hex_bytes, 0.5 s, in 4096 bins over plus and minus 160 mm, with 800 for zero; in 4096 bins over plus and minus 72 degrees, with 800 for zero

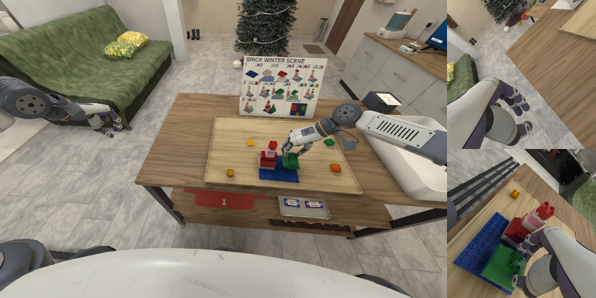R 283 492 368, 0 100 1, -99 0 10, 25, tips 14 26 124, 24 66 125, 5 66 124, -10 43 56, -22 42 51. L -390 374 380, 0 100 0, -26 0 -97, 16, tips 15 -31 124, 24 -62 126, 6 -62 125, -10 -40 66, -22 -39 60. Base. Head 5 51. Camera 1364, 0 78 63, 100 0 0

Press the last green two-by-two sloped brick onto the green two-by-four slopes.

800809788800800800B067B85B98FB82592F8637FE92286F800800800800800800800800800800800800D5E800800800800800800800800800800800800800800800800800800800800
